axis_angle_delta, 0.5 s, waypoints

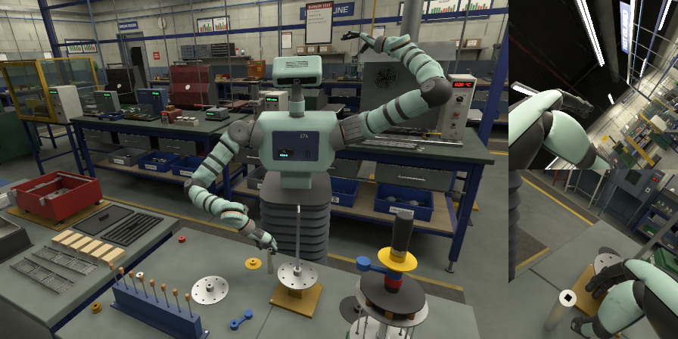R 362 -85 129, -27 7 -96, 26 97 0, 35, tips 12 16 104, 20 63 105, 5 63 105. L -152 208 791, -39 -78 -50, 25 43 -87, 81, tips 13 10 103, 18 -89 104, 3 -90 105. Base. Camera 1212 62 812, -90 -19 -39, -19 98 -4

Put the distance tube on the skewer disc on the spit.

right position: -1.6 0.7 -2.8; rotation: 0.92 -0.37 -0.12 0.4; gripper: 3.5; thumb: 0.0 0.0 0.0; index: 0.0 -0.1 0.0; middle: 0.0 0.0 0.0
left position: 0.0 0.0 0.0; thumb: 0.0 0.0 0.0; index: 0.0 0.0 0.0
base: 0.0 0.0 0.0
